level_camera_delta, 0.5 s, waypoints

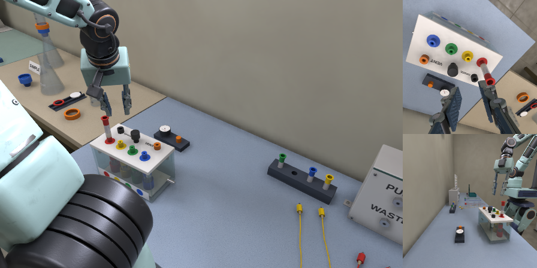R -212 422 648, -8 93 37, -98 -1 -19, 34. Base. Camera 1443, 1 62 79, 100 -2 0

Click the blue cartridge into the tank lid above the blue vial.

R694529482496540499501 B500500500
